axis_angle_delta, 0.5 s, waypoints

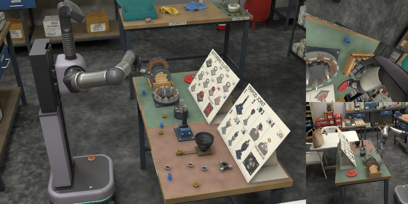R 502 13 153, 85 -9 -52, -28 77 -58, 14, tips 13 26 104, 20 53 105, 5 53 106, -9 34 55. Base. Camera 283 -1896 1123, 10 85 -52, 99 -13 -2

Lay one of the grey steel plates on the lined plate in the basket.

position: 0.1 9.9 0.4; rotation: 0.83 0.30 -0.47 40.0; gripper: 1.4; thumb: 0.0 0.1 0.0; index: 0.0 0.0 0.0; middle: 0.0 0.0 -0.1; ring: 0.0 0.0 -0.1
base: 0.0 0.0 0.0
